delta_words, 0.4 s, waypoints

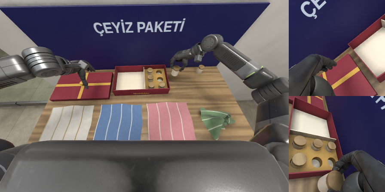R 211 459 469, 0 100 -1, -84 0 54, 38, tips 14 19 124, 24 72 125, 6 72 125, -10 43 56, -22 42 51. L -292 402 337, 0 100 0, 0 0 -100, 96, tips 15 12 123, 21 -106 124, 4 -106 125, -13 -107 122, -28 -104 102. Base. Head 0 60. Camera 614, 0 87 49, 100 0 0

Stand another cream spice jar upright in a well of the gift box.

R left 87 down 7 away 72 ccw 11 close 15t501517496i499491498m500491497r500500500l501499501 L left 1 tipaway 0 B500500500
